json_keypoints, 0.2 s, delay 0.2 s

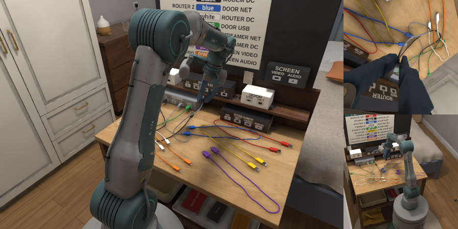R 580 -15 156, 0 28 -96, -30 92 27, 10. Base. Camera -217 -268 645, 74 37 -56, 42 -91 -5
{"arm": {"points": [580.5, -48.8, 271.1, 585.0, -29.0, 151.8, 576.0, -1.5, 159.8]}, "base": [0.0, 0.0, 0.000]}

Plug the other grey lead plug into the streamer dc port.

{"arm": {"points": [586.4, -113.7, 199.0, 598.8, -96.4, 80.2, 599.8, -71.8, 86.6]}}
